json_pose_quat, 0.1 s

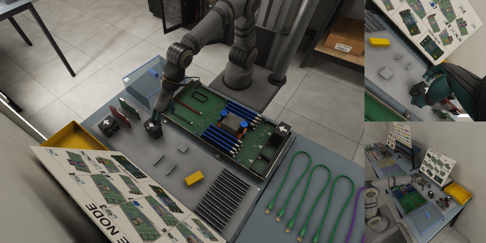R 545 -29 106, -1 0 -100, 100 -5 -1, 52, tips 13 7 105, 18 71 105, 3 72 105. Base. Camera 822 309 684, -42 -40 -81, -63 77 -5
{"arm": {"position": [0.545, -0.029, 0.106], "rotation": [0.004, -0.725, -0.689, 0.001], "gripper": 0.052, "thumb": [0.013, 0.007, 0.105], "index": [0.018, 0.071, 0.105], "middle": [0.003, 0.072, 0.105]}, "base": [0.000, 0.000, 0.000]}

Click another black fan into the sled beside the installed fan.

{"arm": {"position": [0.574, -0.072, 0.094], "rotation": [0.001, -0.727, -0.686, -0.001], "index": [0.018, 0.072, 0.105], "middle": [0.003, 0.071, 0.105]}}
